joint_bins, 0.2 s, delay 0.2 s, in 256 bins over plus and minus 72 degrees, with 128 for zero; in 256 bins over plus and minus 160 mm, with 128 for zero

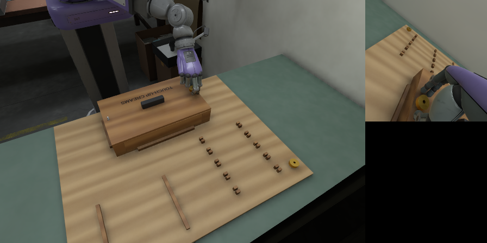R joints -30 79 39 -29 -54 52, 603 247 899, -1 -1 -100, 98 -18 -1, 35, tips 15 22 122, 24 72 123, 7 73 123, -9 31 78, -18 32 70. Torso joints 700. Base. Camera 1110 -55 1384, -59 30 -75, 46 89 0

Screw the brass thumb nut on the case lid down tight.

136 128 134 168 126 62 96 128 128 128 128 128 128 128 128 128 128 128 128 128 128 128 128 128 128 128
